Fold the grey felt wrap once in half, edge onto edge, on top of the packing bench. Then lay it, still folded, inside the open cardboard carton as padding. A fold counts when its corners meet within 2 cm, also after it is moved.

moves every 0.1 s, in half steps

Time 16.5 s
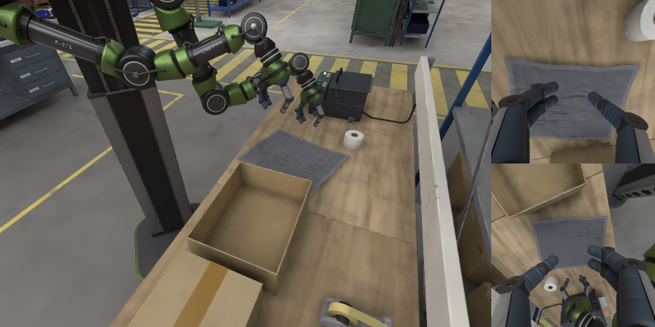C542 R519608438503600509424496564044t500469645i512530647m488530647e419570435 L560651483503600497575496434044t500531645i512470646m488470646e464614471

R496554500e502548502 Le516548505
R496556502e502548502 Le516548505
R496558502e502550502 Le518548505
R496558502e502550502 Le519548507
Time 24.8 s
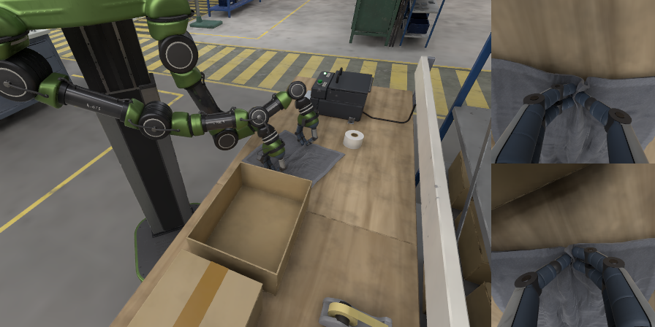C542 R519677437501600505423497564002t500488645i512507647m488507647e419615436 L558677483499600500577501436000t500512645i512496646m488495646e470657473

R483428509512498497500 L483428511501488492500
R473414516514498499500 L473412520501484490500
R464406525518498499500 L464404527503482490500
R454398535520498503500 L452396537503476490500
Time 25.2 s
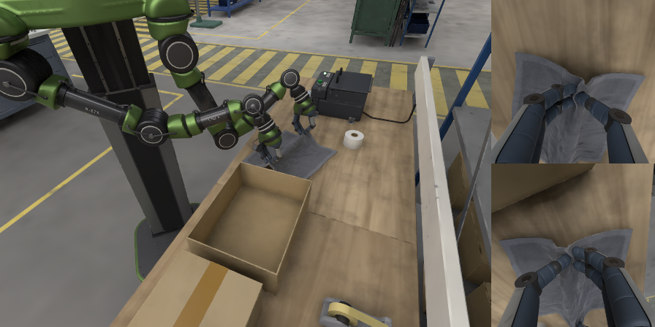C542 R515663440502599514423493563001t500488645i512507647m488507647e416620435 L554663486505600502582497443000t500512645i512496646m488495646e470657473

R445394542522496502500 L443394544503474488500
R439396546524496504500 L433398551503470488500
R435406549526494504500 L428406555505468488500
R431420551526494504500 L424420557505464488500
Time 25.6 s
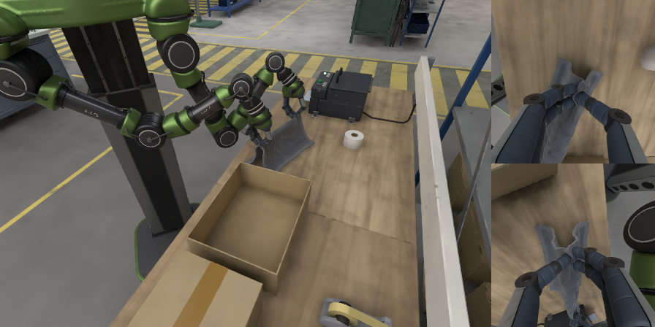C542 R506646448500596527421483559001t500489645i512507647m488507647e413624434 L544646495511599505590492458000t500511645i512496646m488495646e469657476

R429432553526494504500 L422432559507464487500
R425444553526494506500 L418442560507464489500
R427450553524494506500 L418450560507466491500
R437460544521494507500 L427460551506470496500
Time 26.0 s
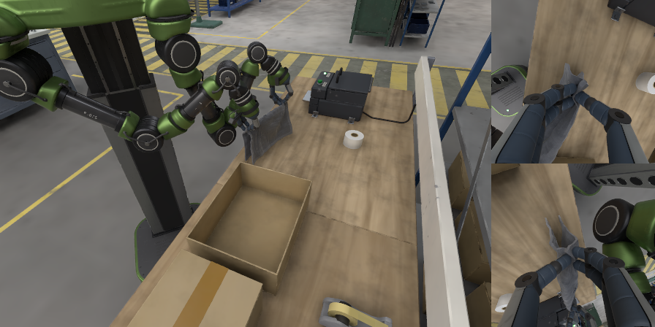C542 R494637457497591541420473554001t500489645i512507647m488507647e410628435 L531636505516598512596487477000t500511645i512496646m488495646e466657479

R452472533514494505500 L443472540506476498500
R471484518510496503500 L466482524
hold
L494496504
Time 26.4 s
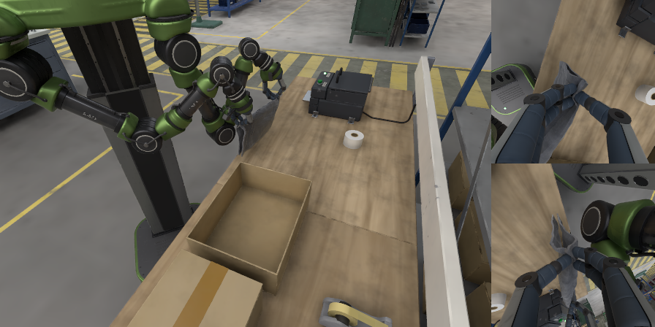C542 R489634460494589546419469550001t500489645i512507647m488507647e409629435 L525634509516598515598487484000t500511645i512496646m488495646e465657481

R496498500 L498498502500498500500
hold
R496498500
hold
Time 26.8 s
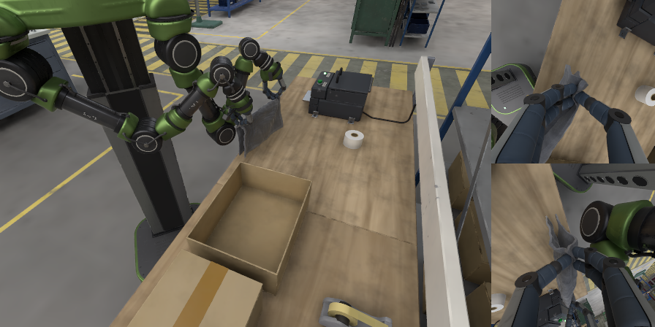C542 R489634460494589546420469550001t500489645i512507647m488507647e409629435 L525633509516598515598487485000t500511645i512496646m488495646e466657481

hold
L498500500
hold
R498502498 L498502500
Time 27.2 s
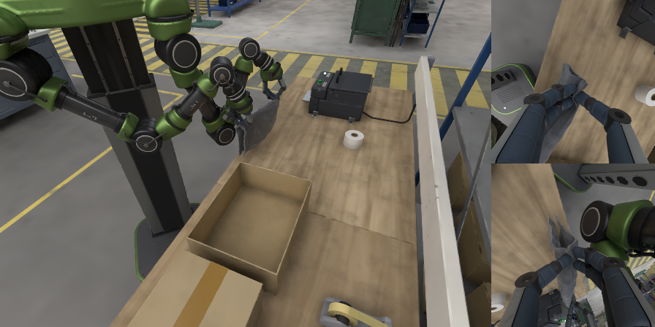C542 R489634460494589546419469550001t500489645i512507647m488507647e409629435 L525634509515598515598487485000t500511645i512496646m488495646e465657481

R504508496498500500500 L502508496500502500500
R509518491496502500500 L509518491498506502500
R517530485492502501500 L519530485496512504500
R525538480490502501500 L529540480494520506500
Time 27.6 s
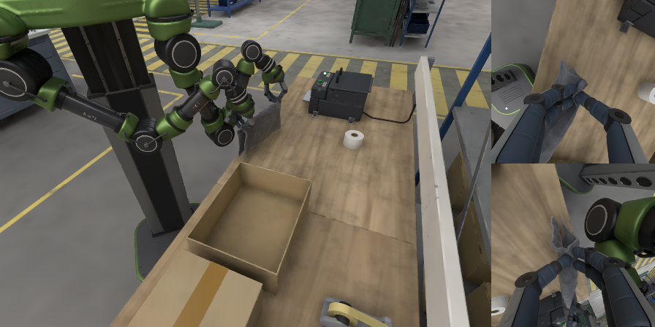C542 R491637459494590543420470552001t500489645i512507647m488507647e409629435 L527637507514598513597488481000t500511645i512496646m488495646e464658479

R534546474486504501500 L536548471495526508500
R540552469484504501500 L544552467495530510500
R546556465480504499500 L551556460495532510500
R548560463480504497500 L557560458493532509500
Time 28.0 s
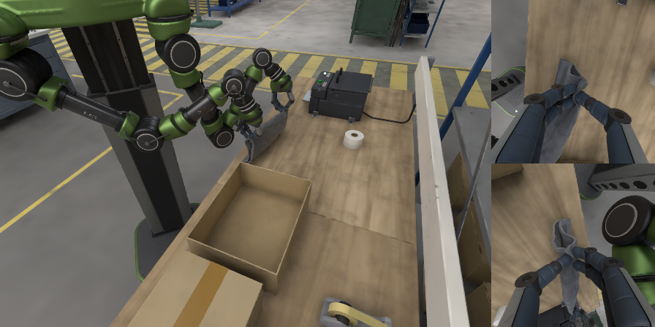C542 R498646454494593535421474556001t500489645i512507647m488507647e410628435 L535646501510599508593493465000t500511645i512496646m488496646e464658477

R548562463478504496500 L559564454493532509500
R548568463478504496500 L559568454493532509500
R552570462476504494500 L561570452495530508500
R553574460476504494500 L561574452495526508500
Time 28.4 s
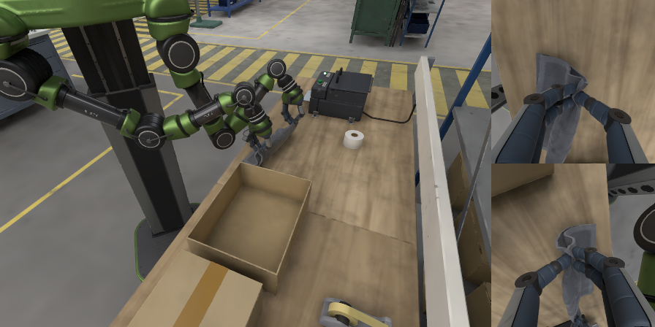C542 R507658447496597523422483560001t500489645i512507647m488506646e412625435 L545658493505600503586497449000t500511645i512496646m488496646e466658475

R553576458475504492500 L561576452494524506500
R551574458477504492500 L557574454496520506500
R545568461481502491500 L551568458496518504500
R540558467483500491500 L544556463498514504500
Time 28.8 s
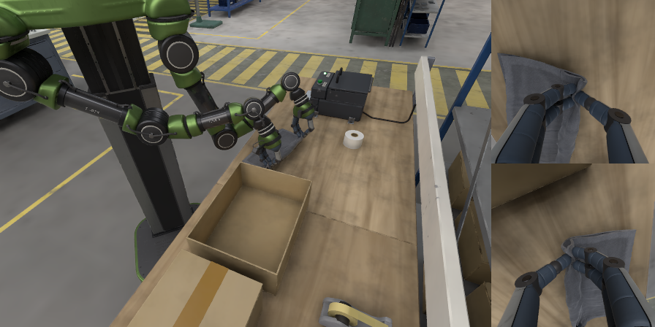C542 R516670440500599511423493563001t500488645i512507646m488506646e416620435 L555670486501600501580499439000t500511645i512496646m488496646e469657473

R528542474485500493500 L532542472498512502500t500487494
R519528483488500495500t500513494i500489495m500490496 L521528481498510502500t500488494i500509495m500509495
R509514491490500497500t500503497i500500498m500500498 L509514491t500498498i500499499m500498499
R502504498494500498500t500488500i500515500m500516500 L502504498498504502500t500513501i500483501m500482501
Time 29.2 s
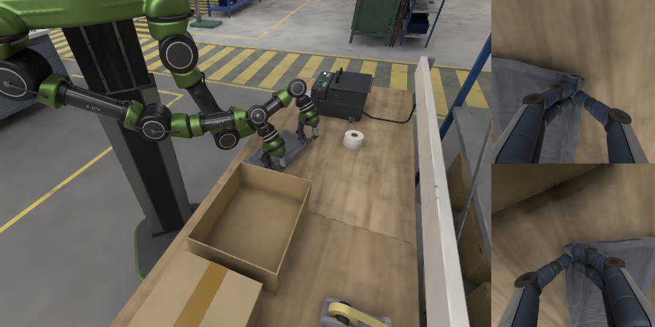C542 R520675436502600504422499563002t500488645i512508646m488507646e418616435 L559675483499600500576500435000t500511644i512494646m488494646e471657473

Rt500480500i500524500m500524500 Lt500521501i500475501m500474501
R496496500498502500500t500479501i500524500m500525501 Lt500522501i500475500m500475500
Rt500488501i500515501m500515501 L498496500t500512500i500485500m500485500
R498494500i500506500m500506500 L498492500m500494500
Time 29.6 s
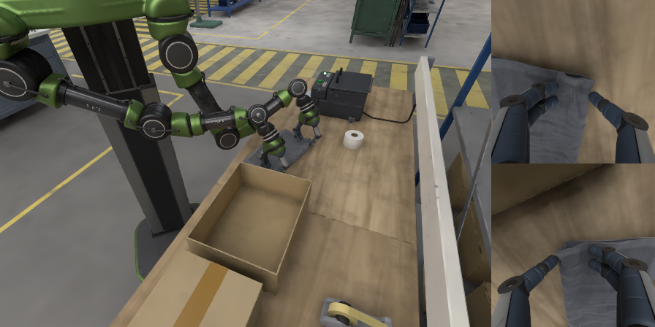C542 R520675436502600503423500564046t500468645i512531647m488531647e419615436 L559675482499600499576501435045t500532645i512470647m488470646e471657473

R498492500i500501500m500501500
R498490500 L500490500
R498490500 L500490500
R498488500 L500488500
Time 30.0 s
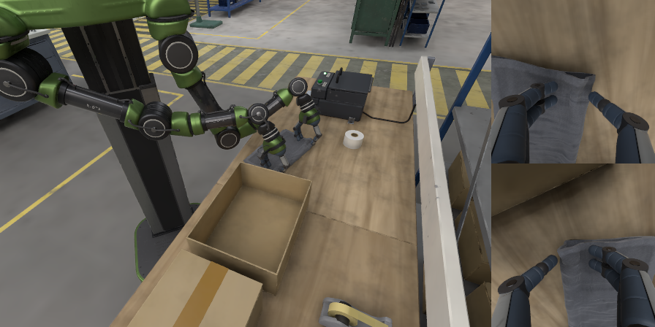C542 R520674436502600503423500564047t500467646i512531646m488531646e419615436 L559674482499600499576500435046t500532645i512469647m488469647e472656473

R498486500 L500486500500500498500
R498484500 L500484498
R498484498 L498484498
R498486498 L498486498
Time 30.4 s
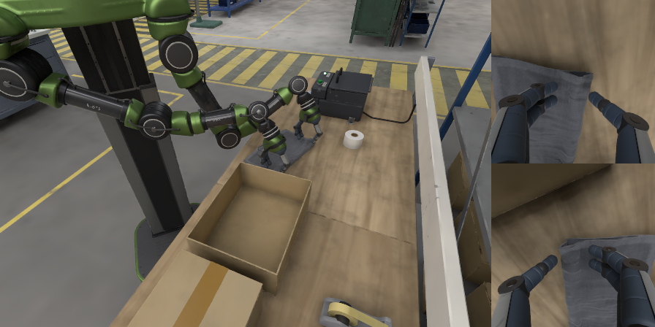C542 R520672436502600503423500564047t500467646i512531646m488531646e419615436 L560671482500600499576500435046t500532645i512469647m488469647e473656473

R498486498 L498488500
R498490500 L500490500
R498492500
hold
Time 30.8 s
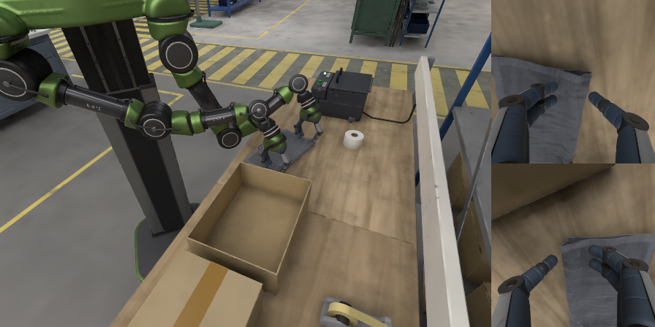C542 R521670436502600503423500564047t500467646i512531646m488531646e419614435 L560670482500600499576500435046t500532645i512469647m488469647e473656473

hold
hold
R498508502502498504500 L498508500504500504500
R500520502504498506500 L500518500506500506500
R502532502506496506500 L502532498507500508500
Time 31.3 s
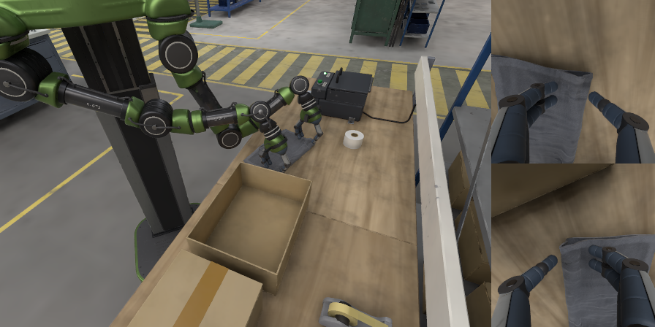C542 R521672436500600505422497563047t500467646i512531646m488531646e420612435 L560672482498600502576503435046t500532645i512469647m488469647e474656473

R502538500506494504500 L504538498507500508500
R502536500506494502500 L504538498506500506500
R500532502506496502500t500505500i500496500m500496500 L502532498506502506500t500496500i500505500m500504500
R498520502506498502500i500495500m500495500 L500520500m500505500
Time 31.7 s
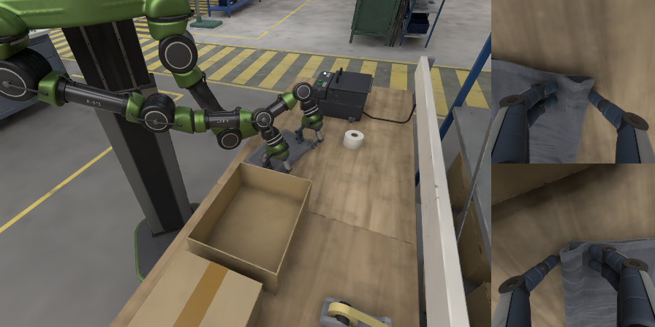C542 R522678436498600508421494561043t500470646i512530646m488530646e423607434 L561678481494600505575508435043t500531645i512471647m488470647e474656472

R494510502t500506500 L498510502502500504500t500495500i500506500m500505500
R490508503502498504500t500506500i500495500m500495500 L496506504502500504500t500496500i500505500m500505500
R490508505502500504500t500506500i500496500m500495500 L496506504t500496500i500505500m500505500
R490508505502500504500t500506500i500496500 L494506504502500504500t500496500i500505500m500505500
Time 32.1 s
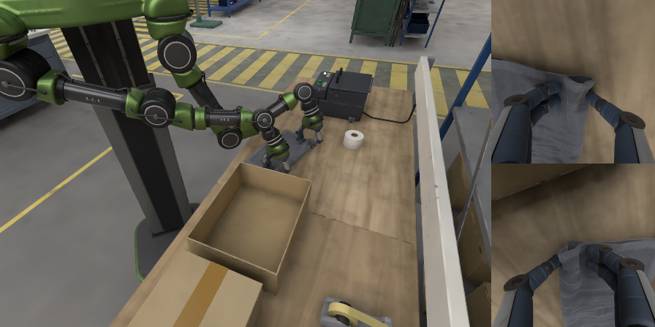C542 R522678436497599510421492560033t500476646i512526646m488525646e425602434 L561678482492600506575510435035t500527645i512475647m488475647e474655472

R490508505502500504500t500505500i500496500m500495500 L492506507502500504500t500496500i500505500m500505500
R488508505502500504500t500505500i500496500m500495500 L492506507504500504500t500496500i500505500m500505500
R486508505502500504500t500505500i500496500m500495500 L492506507504500504500t500496500i500505500m500505500
R486508505502500504500t500505500i500496501m500495500 L492506507t500496500i500505500m500505500
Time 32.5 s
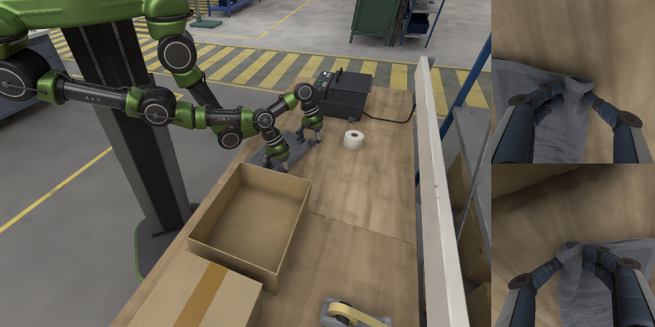C542 R521678437495599511421490560022t500481645i512522646m488520647e426601434 L560678482491599508575512435026t500523645i512480647m488480647e475655472

R488508505502500504500t500505500i500496501m500495500 L492506507502500506500i500505500m500505500
R488506505502500506500t500505500i500496501m500495500 L490506507t500496501i500505500m500505500
R488506505t500505500i500496500m500495500e506486500 L492506507502500506500i500505500m500505500
R488506505502500504500t500505500i500496500m500495500 L492506507t500496501i500505500m500505500
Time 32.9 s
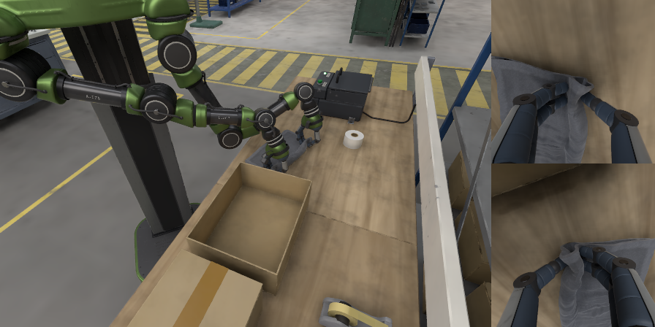C542 R520678438493599513421487560012t500487645i512517646m488515647e427598434 L559678483489599509575515435017t500519645i512485647m488485647e475655472

R488506505t500505500i500496500m500495500 L492506507t500496500i500505500m500505500
R488506505t500505500m500495500 L490508507t500495500i500505500m500505500
R488506505t500505500i500496501m500495500 L490508507t500495500i500506500m500505500
R488506505t500506500m500494500 Lt500495500m500505500
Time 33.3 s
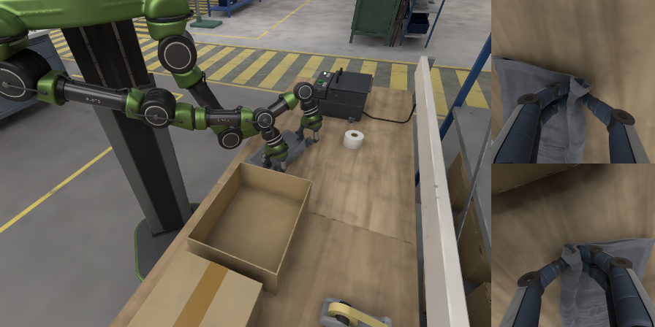C542 R519678438493599513421486560006t500490646i512514646m488512647e425602434 L558678484488599510575515435010t500516646i512489647m488489647e475656472

R490508505t500502499i500496500m500494499 L492506505t500495500i500506500m500505500
Ri500495500m500493499 Lt500499500i500506500m500506500
Ri500495500m500497499 Li500504499m500507499
R492508503i500499500 Lt500499499i500501499m500507499
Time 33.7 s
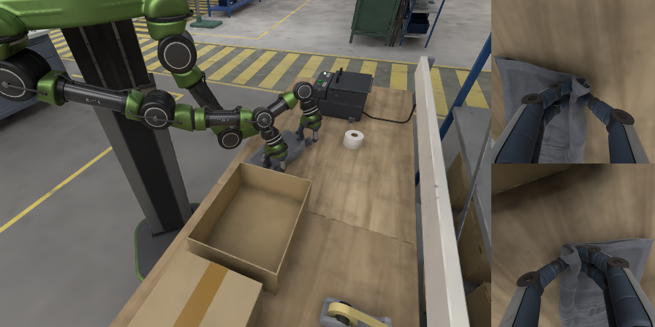C542 R519678439493599513421486560005t500488646i512511647m488510647e425604434 L558678484488599510575515435008t500517647i512492647m488492648e475656472

Rt500509496i500497498m500494497 Lt500496499i500503499m500503499
Rt500515494i500493497m500490496 Lt500490497i500507498m500506497
Rt500518491i500489495m500487494 Lt500485494i500511496m500511495
Rt500517492i500489496 Lt500482492i500514494m500514494
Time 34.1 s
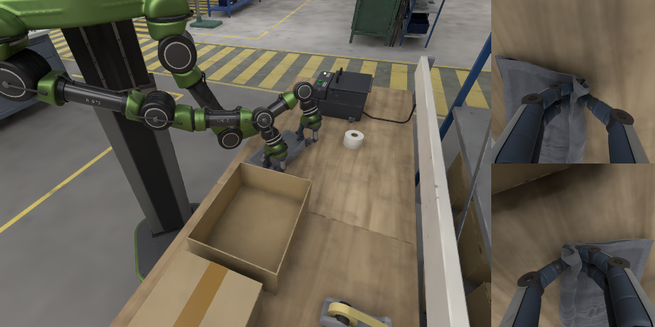C542 R519678439493599513421486560003t500491645i512511646m488510647e424605434 L558678484488599510575516435005t500515646i512493647m488493647e475656472

R494502500e498498500 L496502500m500513494
R494492500e498488500 L498492500e496486500
R494476500e498472500 L498476500e496470500
R494458500e498458500 L498458502e498456500
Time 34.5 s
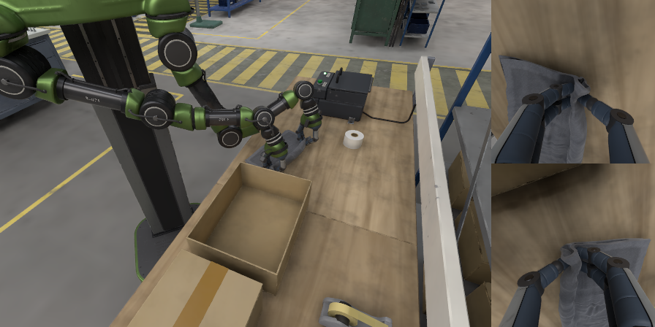C542 R519676439492599513421486560002t500491645i512510646m488510647e424603434 L558676484488599510574516435003t500514645i512494647m488494647e474654472

R494440500e498452500 L496440502e502446502
R494432502e498450500 L496432502e504444502
R494434502e500448500 L496434500e504444502
R494440502e502444500 L498440500e504446500
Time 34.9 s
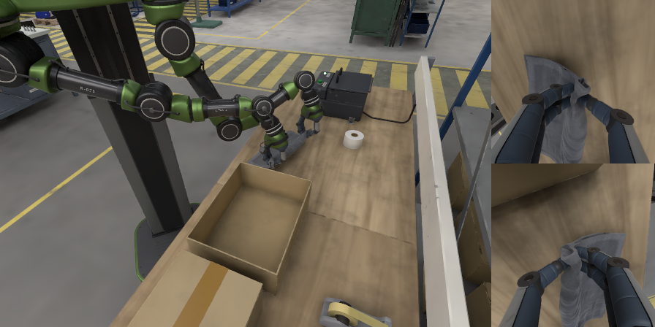C542 R519666439493599513421486560002t500491645i512510646m488510647e423596434 L558666484488599510575516435003t500514645i512494647m488494647e475645472

R494444500e502442500 L498444500e502446500
R496448500e502440500 L498448502e502446500
R494446500e502442500 L498448502e502446500
R494446500e502440500 L498446502e502446500
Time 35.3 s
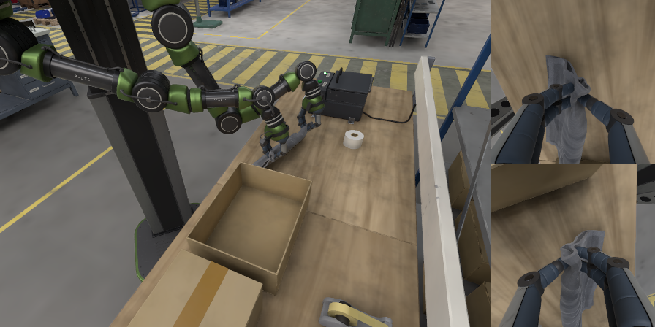C542 R519657439492599513421486560002t500491645i512510646m488510647e423588434 L558657484488599510574516435003t500514645i512494647m488494646e475636472

R494444500e502440500 L498444500e502444500
R494444500e504438500 L498444500e502444500
R496444500e504438500 L498444500e502444500
R496446500e504438502 L498446502e500446500
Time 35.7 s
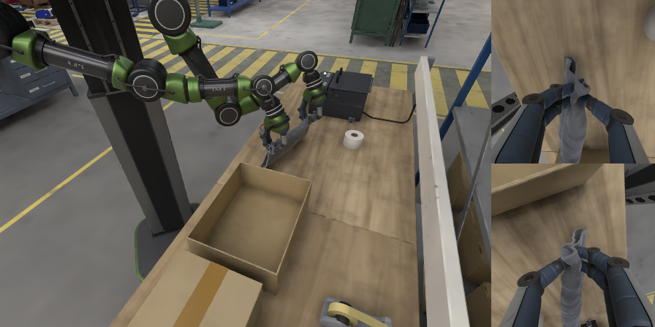C542 R519648439492599513421486560002t500491645i512510646m488510647e423579434 L558648484488599510575516435003t500514645i512494647m488494647e475627472

R496446500e504440502 L498446502e502446500
R494448500e504440502 L496448502e500448500
R494448500e504440502 L496450502e500448500
R494454500e506436502 L496456500e498448500
